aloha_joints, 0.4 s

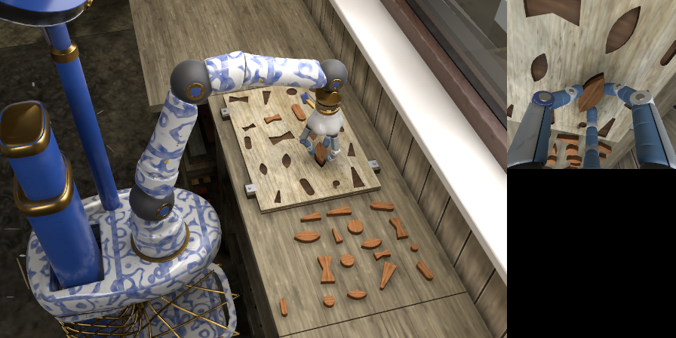R joints -28 20 -30 86 10 77 9, 519 42 847, -1 0 -100, 98 -21 -1, 37, tips 0 -23 147, 25 14 148, -24 15 147. Torso joints 274. Base. Camera 90 -921 1943, 16 64 -75, 97 -25 0
[-0.488, 0.351, -0.524, 1.501, 0.178, 1.343, 0.159, 0.26, 0.000, -0.023, 0.147, 0.025, 0.014, 0.148, -0.024, 0.015, 0.147, 0.274, 0.000, 0.000, 0.000]

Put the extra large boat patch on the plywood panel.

[-0.489, 0.351, -0.521, 1.512, 0.183, 1.327, 0.163, 0.16, 0.000, -0.018, 0.145, 0.021, 0.011, 0.146, -0.019, 0.011, 0.146, 0.274, 0.000, 0.000, 0.000]
